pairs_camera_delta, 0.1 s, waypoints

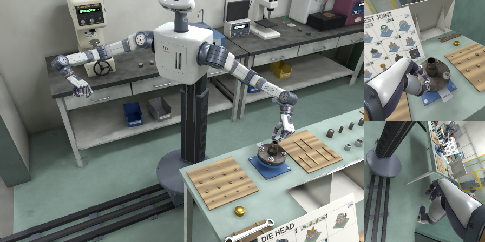R -563 -130 1624, -4 92 40, 98 11 -14, 22, tips 16 21 107, 17 72 108, 7 44 74, -10 40 66, -22 39 60. L 481 97 1461, -44 79 43, -32 -58 75, 7, tips 16 -30 125, 16 -60 126, 7 -45 64, -10 -43 56, -22 -42 51. Base. Camera 1906, -1 -79 -61

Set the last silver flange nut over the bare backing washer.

R: position x=+0 y=+0 z=+0 rotation rx=+0.2 ry=+0.4 rz=+0.1 grip=+1 thumb thumb_x=+0 thumb_y=+0 thumb_z=+1 index index_x=+0 index_y=+1 index_z=+0 middle middle_x=+0 middle_y=+0 middle_z=+0 ring ring_x=+0 ring_y=+0 ring_z=+0 little little_x=+0 little_y=+0 little_z=+0 | L: position x=+0 y=+1 z=+1 rotation rx=+0.1 ry=-0.4 rz=-0.5 grip=-7 thumb thumb_x=+1 thumb_y=-9 thumb_z=-2 index index_x=+1 index_y=+10 index_z=-3 middle middle_x=+0 middle_y=+0 middle_z=+0 ring ring_x=-1 ring_y=+0 ring_z=+0 little little_x=+1 little_y=+0 little_z=+0 | base forward=+0 left=+0 turn_left=+0.0
